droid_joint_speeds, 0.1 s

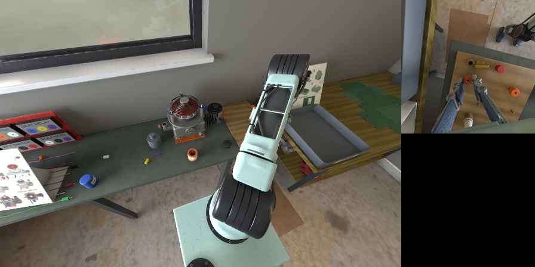R joints 43 62 -15 75 19 46 -91, 396 -479 828, 0 -1 -100, -45 89 -1, 22. Torso joints 410. Base. Camera -10 111 1539, 57 -20 -79, -33 -94 0

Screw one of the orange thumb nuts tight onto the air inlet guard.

[-0.01, -0.13, -0.02, 0.06, -0.03, 0.07, 0.01, 1.00, 0.000, 0.000, 0.000, 0.00]
